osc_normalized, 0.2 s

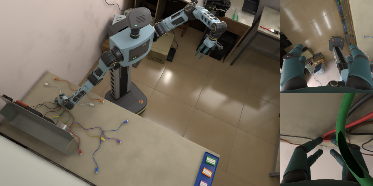R -164 -636 28, -77 -11 -62, 15 -99 0, 18, tips 19 -16 131, 19 18 131, -19 17 131, -19 -17 131. L 455 298 640, 0 0 -100, 0 -100 0, 112, tips 19 66 131, 19 -66 131, -19 -66 131, -19 66 131. Base. Camera 812 -699 1730, -31 35 -89, 63 77 8

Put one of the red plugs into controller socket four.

[0.001, 0.002, 0.002, 0.000, 0.000, 0.000, 0.83, 0.000, 0.016, 0.000, 0.000, -0.012, 0.000, 0.000, -0.007, 0.000, 0.000, 0.012, 0.000, 0.001, 0.004, -0.001, 0.000, 0.000, 0.000, -1.00, 0.000, 0.000, 0.000, 0.000, 0.000, 0.000, 0.000, 0.000, 0.000, 0.000, 0.000, 0.000, 0.000, 0.000, 0.000]
